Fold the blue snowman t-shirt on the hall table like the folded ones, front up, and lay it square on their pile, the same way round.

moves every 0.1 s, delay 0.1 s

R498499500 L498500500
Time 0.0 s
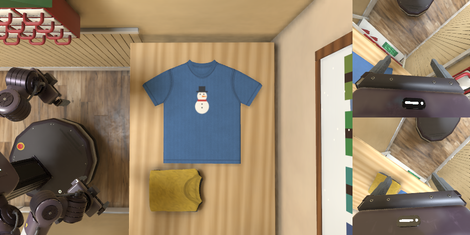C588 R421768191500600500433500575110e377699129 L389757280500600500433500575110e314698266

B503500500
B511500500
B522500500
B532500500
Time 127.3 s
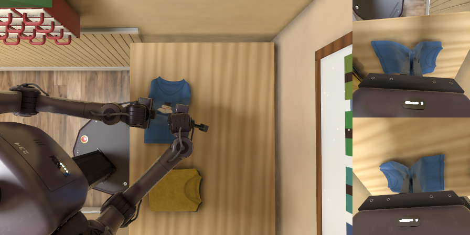C588 R496797258499599514480514403007e447738181 L467797264513599511518486597007e370738269

R495482497505508498500 L496482504505507498500
R494481497505508498500 L496481505505508498500
R493480497505509497500 L496481505505508497500
R493480497505509497500 L496480505505508497500
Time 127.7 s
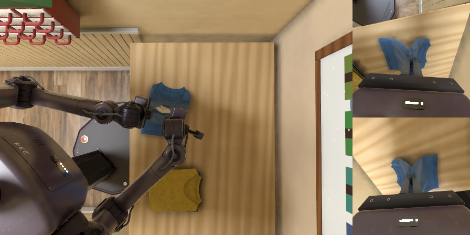C588 R494789257504598521469522407007e441738178 L466789266518597517528479594007e368737275

R493480496505509497500 L496480505505508497500
R493480497505509497500 L497479505505508496500
R494480498505508497500 L497480505504508496500
R495481498504507497500 L498481505504507497500
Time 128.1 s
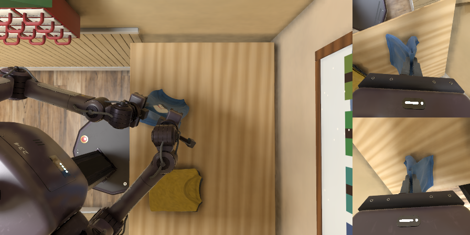C588 R491780256512595528458530414007e437737170 L464780268526594521538470588007e365735282

R498481499504506497500 L501481504504505498500
R501481500504505498500 L503482505504504498500
R505482501503504499500 L507482505503504498500
R509483503503504498500 L511482506503503498500
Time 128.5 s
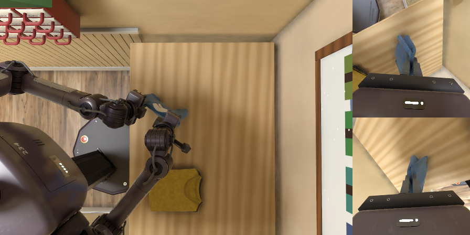C588 R491772255518593532453536420007e437737165 L465772271531592524543464583007e364733287

R512483505503504498500 L514482507503502498500
R514485505503503498500 L516484507503502499500
R515487505503503498500 L516487508502502499500
R515489505502503498500 L516490507502503498500
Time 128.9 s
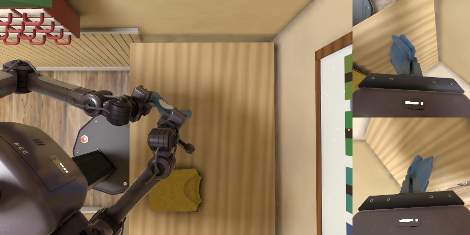C588 R497765258522591535450541424007e436737169 L472765274534590527545460580007e369733287

R514492505502503499500 L515492507502503498500
R514494505502503499500 L514494507502502498500
R513495505502502498500 L514495507502502499500
R513495505502502498500 L515495507502502499500
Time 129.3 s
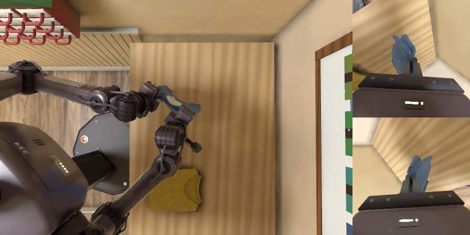C588 R504762260525590536447544427007e439738174 L479762277536589528547457577007e374733287

R514495505502503499500 L515495507502502498500
R514496505502503499500 L515496507502502498500
R513496505502502498500 L515496507502502499500
R514496505501502498500 L514497507501502499500
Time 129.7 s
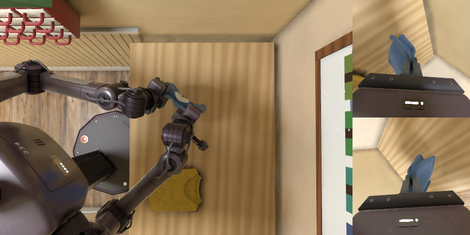C588 R510761263528588537446547430007e443738176 L487761281539587529548454575007e379732287

R514497505501502499500 L514497506501502499500
R513497505502502499500 L514497506501502499500
R512497505502502499500 L513497506501502499500
R512498504501502499500 L513498506501501499500
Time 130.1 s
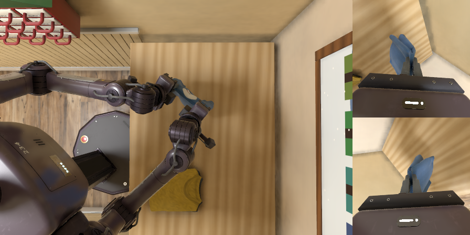C588 R517760265530587538445549432007e448738178 L494760284541587529550453573007e384732286

R512498504 L512498506501501499500
R511498505501501499500 L512498505501501499500
R510498504501502499500 L511499505501501499500
R509499503 L509499505501501499500
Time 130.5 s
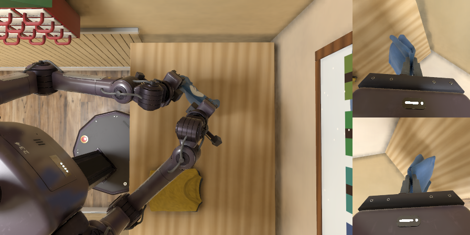C588 R522759267532587538444550434007e452738180 L500759286542586529550451571007e389731286

R504499502 L504499502
hold
hold
hold
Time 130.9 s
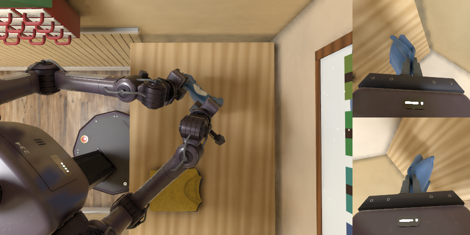C588 R524759268532587538443550434007e454737181 L502759287542586529551451571007e391730286

R499499500 L499499500
hold
hold
hold
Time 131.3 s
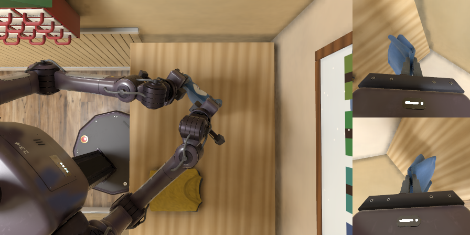C588 R524759268532587538443550434007e454737181 L502759287542586530551451571007e391730286

L498499500
hold
hold
hold
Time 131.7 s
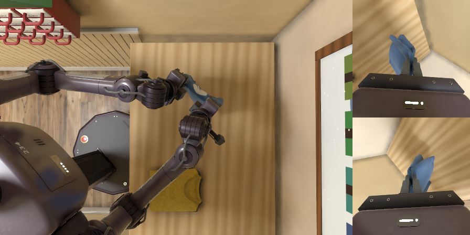C588 R524759268532587538443550434007e454737181 L502759287542586530551451571007e391730286

hold
hold
hold
hold
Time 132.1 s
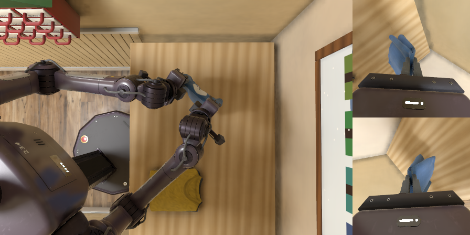C588 R524759268532587538443550434007e454737181 L502759287542586530551451571007e391730286

hold
hold
hold
hold
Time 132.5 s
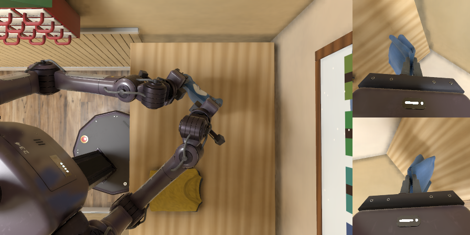C588 R524759268532587538443550434007e454737181 L502759287542586530551451571007e391730286

hold
B500500498
B500501492
B500503482
B500505471
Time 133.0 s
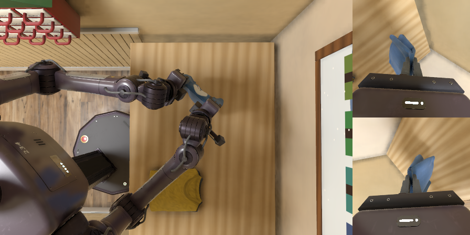C588 R525759266533587538442550435007e453737180 L503759286543586529552451570007e393730286

B500507461
B500508453
B500510444
B500511437
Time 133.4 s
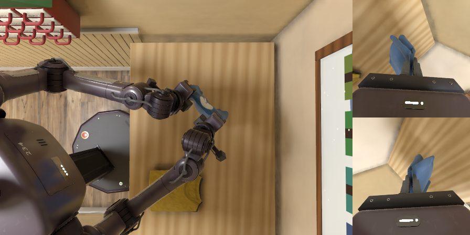C588 R529759254537587534436550442007e449737176 L509759275546586524559451564007e399730288

B500512431
B500512427
B501513424
B501513423
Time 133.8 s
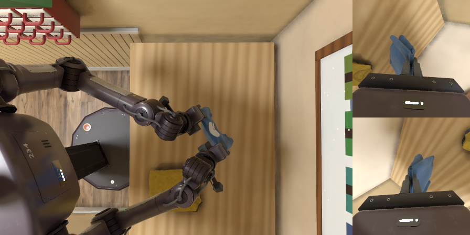C588 R532759228543587525425550457007e438737169 L517759254550586514571451550007e412730289

B500513422
B500513424
L498498500500501500500 B501513427
B501512432
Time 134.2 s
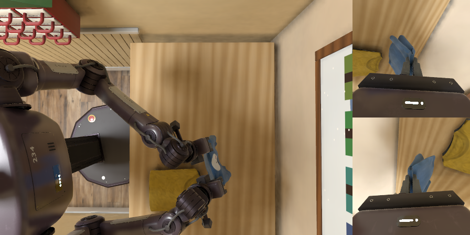C588 R530759199548587515417550476007e424737164 L521760227552586502581451532007e427730286

B500510438
B500509444
B500508452
B500507461
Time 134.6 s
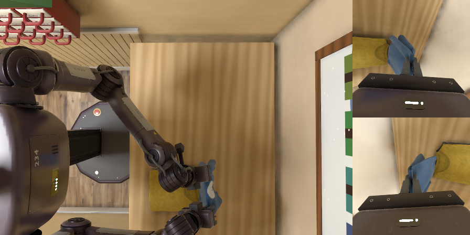C588 R523759176550587505414550492007e412737162 L520759206551586491586451515007e439730282

B500505471
B500503482
hold
hold
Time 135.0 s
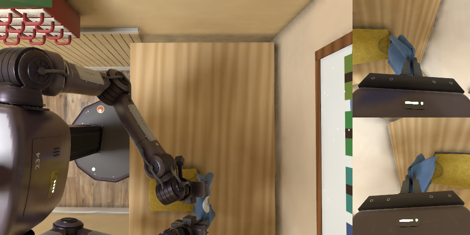C588 R518759166550586500414550500007e406737163 L517759195550586487587451507007e444730279

hold
hold
hold
hold
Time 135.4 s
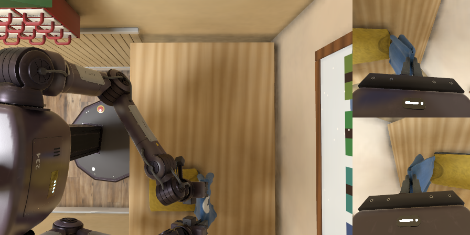C588 R518759166550587500413550500007e406737162 L518759195550586487587451507007e444730279

hold
hold
hold
hold
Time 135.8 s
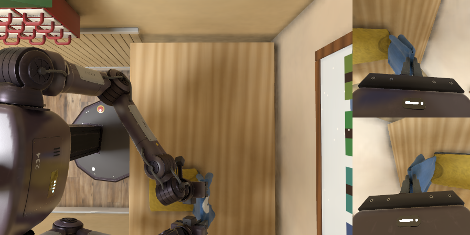C588 R518759166550587500413550500007e406737162 L518759195550586487587451507007e444730279

hold
hold
hold
hold
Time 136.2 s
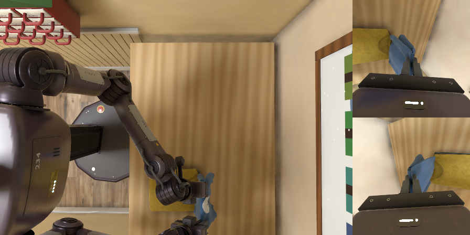C588 R518759166550587500413550500007e406737162 L518759195550586487587451507007e444730279

R501501502 L501501502
R504503503501499500500 L504504503500499500500
R505505503501499501500 L505505503501499500500
R505506503501500501500 L504506503501499500500
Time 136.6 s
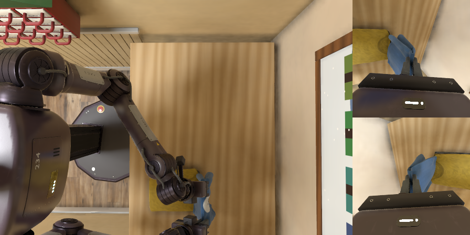C588 R519760166550587501413550500007e407737162 L519760196550586487587451508007e444730279

R503507503 L502507503501500501500
R502507502501500500500 L501508503501500501500
R500508502501500501500 L499508502
R498509502501500501500 L498509502501500501500
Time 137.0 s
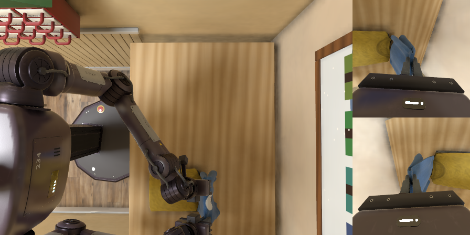C588 R521764167549587502413549500007e408737162 L520764197549586489587452507007e445729278

R496509501501500501500 L497510502
R495510501501500501500 L496509501500500501500
R493508501500500501500 L493508501500500501500
R491505500500500501500 L491506500500501501500
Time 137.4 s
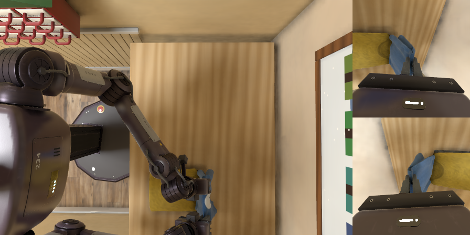C588 R520768168547588504412547501007e407737161 L520768197548587490588453507007e445730279

R489504500 L489504500501501501500
R487504501 L487504501
R487504500500500501500 L486504501500500501500
R487504500 L486504500
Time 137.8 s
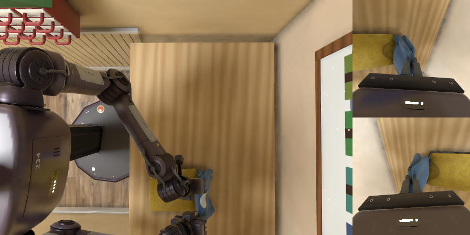C588 R516771167546588504411547500007e403737161 L515771197546588490589454506007e443730280

R488504501501501501500 L488505500500500501500
R488505500 L490505501
R489505500500500501500 L489504500500501501500
R490505500 L489504500
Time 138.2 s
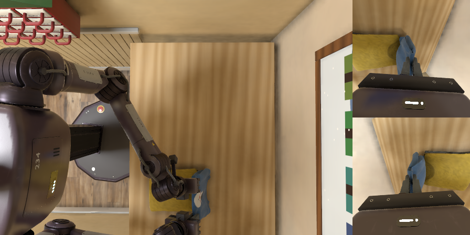C588 R510773167545589505411545501007e399738161 L510773197545589490589455507007e441731281

R490504500500500501500 L490505500500500501500
R490504501500500502500 L491504501
R491504501 L491504501500500501500
R492503501 L492504501
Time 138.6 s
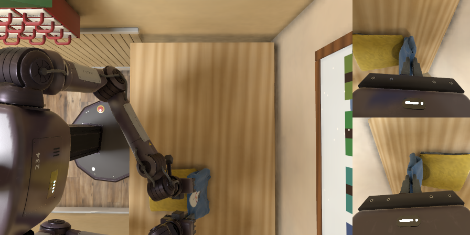C588 R506776167543590505410543501007e395738161 L506775196544589490590456506007e440732282

R493503500 L493503500500501501500
R494503500500500501500 L494502500
R496501501 L496501500500500501500
L498500501
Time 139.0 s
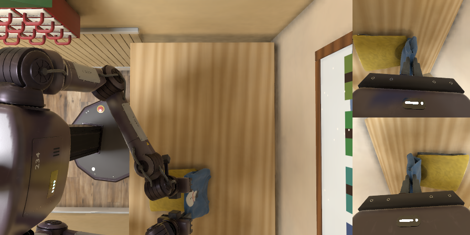C588 R504777167542590505409543500007e393738161 L503777196543590490590458506007e439732283

hold
hold
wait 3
L498498500
hold
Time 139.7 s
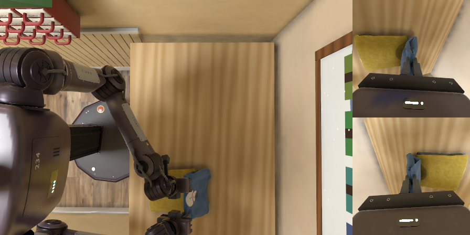C588 R503777167542591505409542500007e393738161 L503777196542590490591458506007e439732282

hold
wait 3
R496501500 L497502501501500500500
R494502500501501500500 L495504502
R493503500 L493504502501500499500
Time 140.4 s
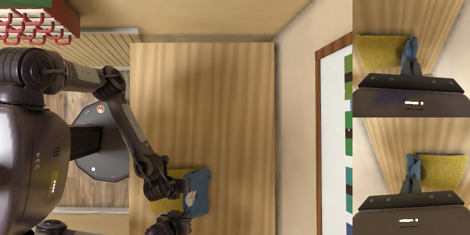C588 R503778167542591505409542500007e392738161 L502778196542590491591458506007e439732282

R492504501 L492504501
R492504500 L493504501
R492504500 L492504501
R491505501 L491505501
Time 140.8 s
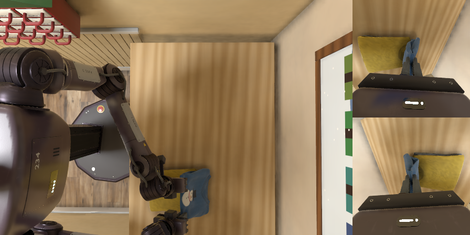C588 R500780167542590505409542501007e389737160 L499780196543590491590457506007e439732284

R491505501500500499500 L491506500
R491505501 L491506500
R490506501 L491506501500500499500
R490506500e491498499 L490506501
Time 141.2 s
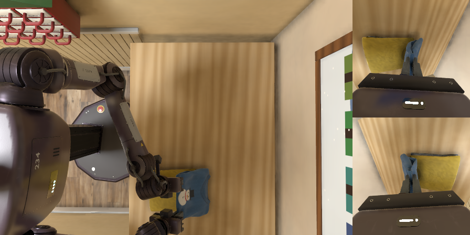C588 R496782167543590505410543501007e385736157 L496783196543590491590457506007e439732285

R490507501501500499500 L491506501
R491507501 L490506501500500499500
R490507501 L490507501
R490507501500501499500 L490507500
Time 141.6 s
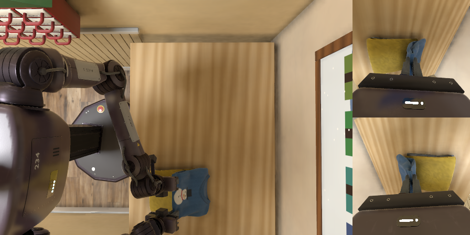C588 R492786167544590506410544501007e380735156 L492786196545589492589456506007e440731287

R489508500 L490508500500501499500
R489508500501500498500 L489508501
R489508501 L489508501501500498500
R490507501500500498500 L489508500
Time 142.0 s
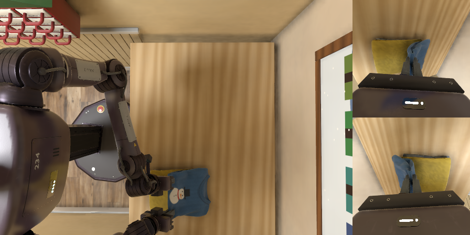C588 R488790166546589507411546502007e375733152 L488790196546588491589455506007e441731288

R490508500500501497500 L490508501500500498500
R489509501501501497500 L490509501500500497500
R490508501501500497500 L490509501500500496500
R490508501500500496500 L489508500500500496500
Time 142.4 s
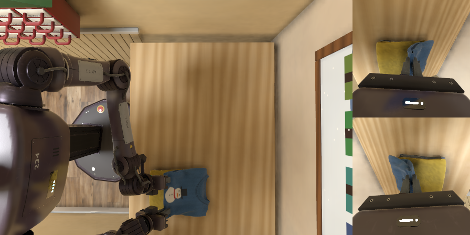C588 R483794166550587507413550503007e369730148 L483794196550586492586450506007e445729288

R490509501500501496500 L490508501500500496500
R490509501501501496500 L490509500501500496500
R490508501501501495500 L490509500501500496500
R491508501500500495500 L491508501500499496500
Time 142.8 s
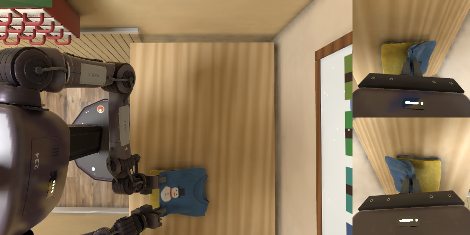C588 R480798166554584507416554504007e365727147 L479798196555583493583445506007e448727286

R491509501500500496500 L491508501500499496500
R492508500500501496500 L491508501500500496500
R492508501501501496500 L492509501501500497500
R492508501501500496500 L493508501501500497500
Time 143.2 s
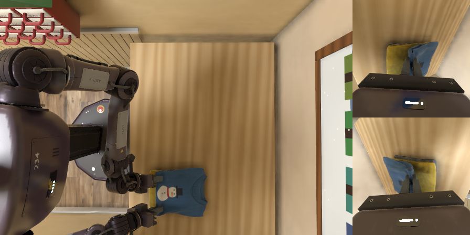C588 R476802166560580507420559504007e361725146 L476802196560580494580440506007e451726283

R492508501500500496500 L493508501500500496500
R493508501500501497500 L493508501500500496500
R493507501500501497500 L493508501500500497500
R493507501500500496500 L493508501500500497500
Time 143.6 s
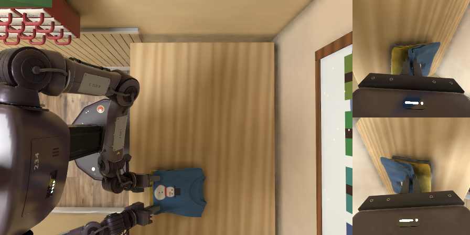C588 R473806166564577507423563505007e358724147 L473806196564577494577436506007e452725278

R494507501500500496500 L494507500500500497500
R495506501500501497500 L495506501501500497500
R495506501500501497500 L495506501501500497500
R496505501501500497500 L495506501500500497500
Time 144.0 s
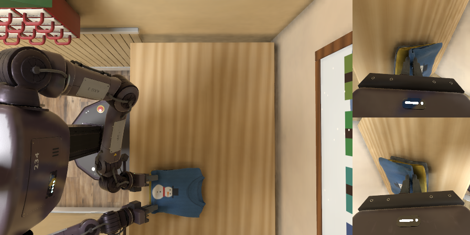C588 R471809166567574507426567505007e357723148 L471809196568574495574433506007e451726274

R496505501500500498500 L495505501500500497500
R497503500
R498501501500500499500 L498501501500500500500
hold
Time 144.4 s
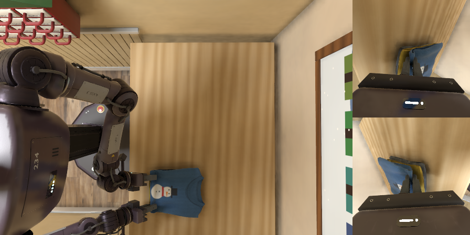C588 R470811167570571507428570505007e357723148 L470811196570571495571430506007e450726271

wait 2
R498500501 L498500501
R497500501 L497500502
R497500502 L496500502
R497500502 L496500502
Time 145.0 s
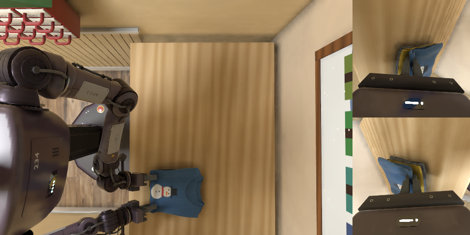C588 R470811167570571507429570505007e356723148 L470811196570571495571430506007e450726271

R496500502 L496500502
R496500502 L496500502
R497500502 L497500502
R498500502500500501518 L498500502500500501518
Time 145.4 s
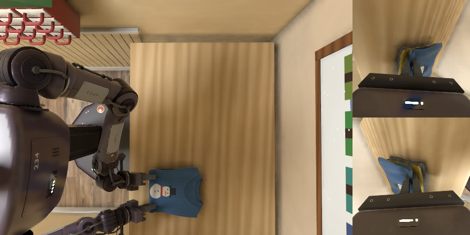C588 R469811167570571507429570505007e356722148 L469811196570571495571430506007e450726271

R499499502
R500499502 L499500501
L500499501
R501498501 L500499502500500500500
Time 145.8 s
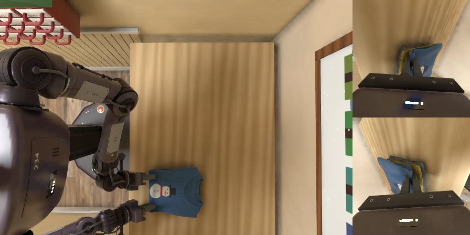C588 R469811167569572507428569505007e356722148 L469810196570571495572430507011e450726271

R502497501 L500500502
R502498501 L502498500
R502498501 L502497500
R502497501 L502497501
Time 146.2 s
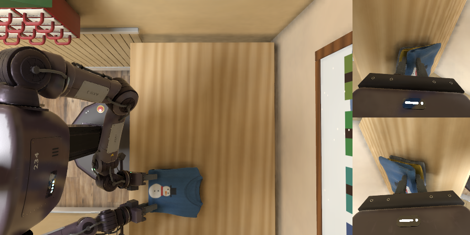C588 R469810167569572507428569505025e356723148 L469810196570571495572430506025e451725272

hold
hold
R499498501 L498498501
R497497501 L496497501
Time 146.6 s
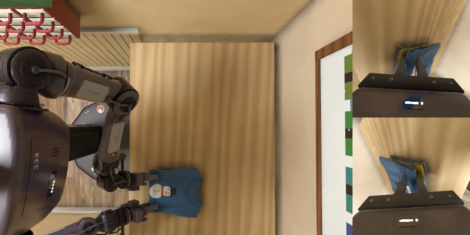C588 R470809167569572507428569505025e356723148 L470809196570571495572431507025e451725272

R495496500 L495496501
R494495500 L494496501
R493494501 L493495501
R492494502 L492494501
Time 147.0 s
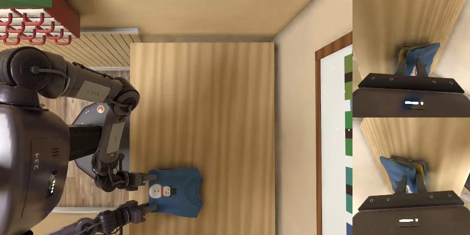C588 R468808167569572507428569505025e354721148 L468808196570571495572430506025e452725272

R492493501 L492493501
R492493501 L492493501
R491493501 L491493500
R491493501 L490493501
